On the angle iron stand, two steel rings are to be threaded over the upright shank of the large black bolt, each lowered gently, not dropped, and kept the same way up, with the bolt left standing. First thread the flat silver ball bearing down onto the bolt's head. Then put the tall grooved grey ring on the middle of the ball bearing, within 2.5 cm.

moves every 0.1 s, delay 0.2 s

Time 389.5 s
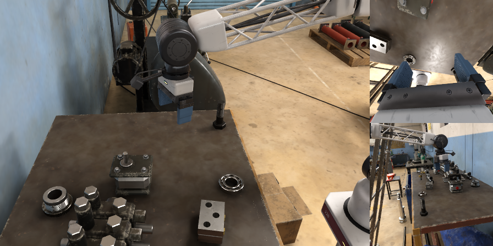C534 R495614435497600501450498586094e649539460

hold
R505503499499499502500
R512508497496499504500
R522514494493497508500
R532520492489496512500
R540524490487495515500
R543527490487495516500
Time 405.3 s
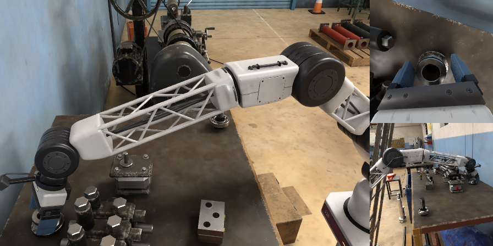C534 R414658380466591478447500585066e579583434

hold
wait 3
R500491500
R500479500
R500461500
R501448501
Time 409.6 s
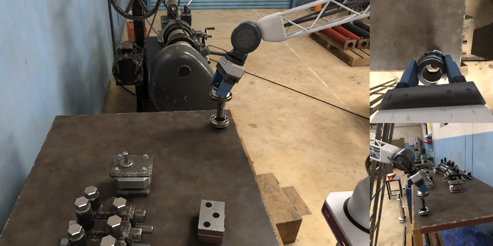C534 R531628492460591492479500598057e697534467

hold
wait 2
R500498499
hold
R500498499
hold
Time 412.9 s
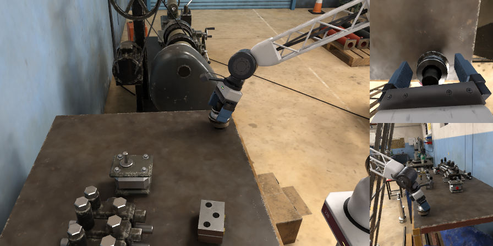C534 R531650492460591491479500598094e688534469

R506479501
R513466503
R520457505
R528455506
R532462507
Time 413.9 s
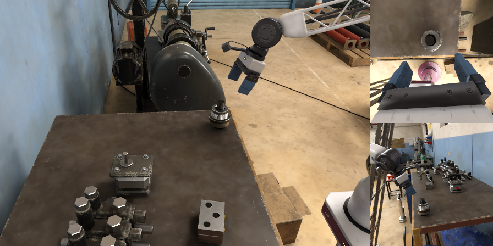C534 R548624496460591491479500598094e714534463

hold
hold
hold
hold
hold
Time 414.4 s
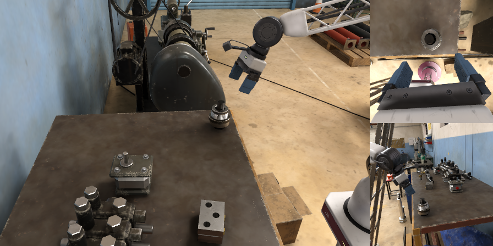C534 R548624496460591491479500598094e714534463

hold
hold
hold
hold
hold
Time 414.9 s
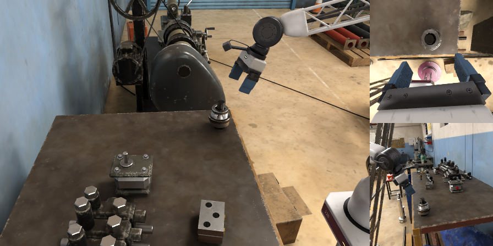C534 R548624496460591491479500598094e714534463

done
